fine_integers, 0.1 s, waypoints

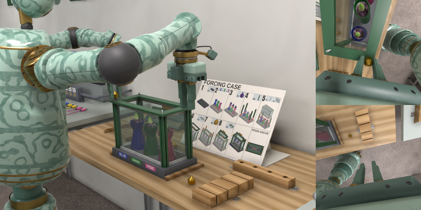R 400 -407 318, 0 0 -100, 20 -98 0, 20. L 390 116 256, 0 0 -100, -98 -19 0, 24. Base. Camera -182 -1353 600, 45 86 -24, 88 -47 -5
40001,-40673,31773,31216,3117,-16,2042,39050,11624,25638,-24184,19996,-14,2431,0,0,0

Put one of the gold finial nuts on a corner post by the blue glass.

40026,-40664,31748,31279,2927,27,2042,39048,11622,25040,-24210,19983,-25,1941,-12,12,-6
